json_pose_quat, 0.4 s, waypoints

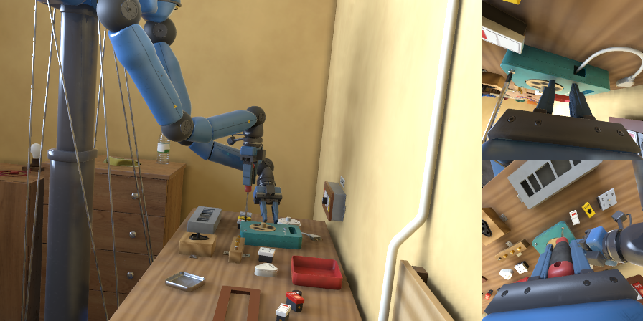R 441 167 189, 1 -1 -100, 30 95 -1, 33. L 527 174 60, 19 -68 -70, 96 26 1, 29. Base. Camera 532 -1525 489, -7 99 -14, 99 9 9
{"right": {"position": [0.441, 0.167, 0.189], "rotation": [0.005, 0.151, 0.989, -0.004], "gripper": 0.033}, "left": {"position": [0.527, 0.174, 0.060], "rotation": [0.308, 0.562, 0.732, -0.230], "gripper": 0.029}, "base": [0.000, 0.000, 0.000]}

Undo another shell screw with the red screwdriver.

{"right": {"position": [0.442, 0.167, 0.187], "rotation": [0.005, 0.490, 0.872, -0.002], "gripper": 0.000}, "left": {"position": [0.526, 0.174, 0.059], "rotation": [0.304, 0.561, 0.734, -0.234]}, "base": [0.000, 0.000, -0.001]}
